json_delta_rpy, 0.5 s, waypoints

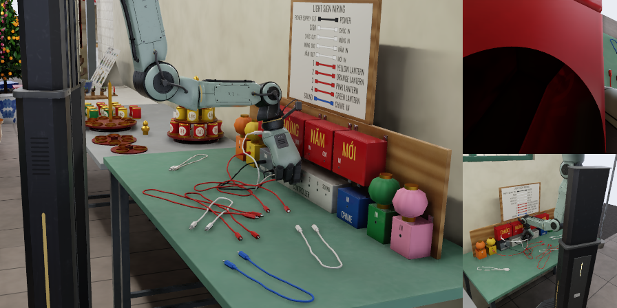R 509 196 39, 6 45 -89, 32 -85 -41, 0, tips 20 44 128, 25 65 132, 8 54 76, -14 51 67. Base. Camera 313 -1598 546, 1 97 -23, 100 -1 2

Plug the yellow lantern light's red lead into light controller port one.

{"arm": {"position": {"x": 1.2, "y": 0.9, "z": 0.8}, "rotation": {"roll": 0.2, "pitch": -0.3, "yaw": 0.1}, "thumb": {"thumb_x": 5.3, "thumb_y": 19.7, "thumb_z": -10.7}, "index": {"index_x": 5.5, "index_y": -21.3, "index_z": -15.4}, "middle": {"middle_x": 0.0, "middle_y": -0.8, "middle_z": 0.5}, "ring": {"ring_x": 0.0, "ring_y": 0.0, "ring_z": -0.1}}, "base": {"forward": 0.1, "left": 0.0, "turn_left": 0.0}}
